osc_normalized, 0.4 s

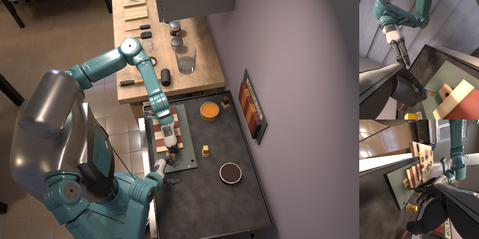R 439 -179 1097, 64 1 -77, 0 100 1, 52, tips 15 13 124, 21 80 125, 4 81 125. L 456 -54 1051, 24 -9 -97, -1 100 -9, 1, tips 15 -37 124, 16 -59 125, 6 -45 64. Base. Camera 465 -576 2126, 2 52 -85, 98 -16 -7

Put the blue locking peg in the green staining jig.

[0.000, 0.000, 0.000, 0.000, 0.000, 0.000, -0.09, 0.000, 0.000, 0.000, 0.000, 0.000, 0.000, 0.000, 0.000, 0.000, -0.132, 0.143, -0.046, -0.275, 0.000, 0.002, 1.00, 0.000, 0.000, 0.000, 0.000, 0.000, 0.000, 0.000, 0.000, 0.000, 0.000, 0.000, 0.000]
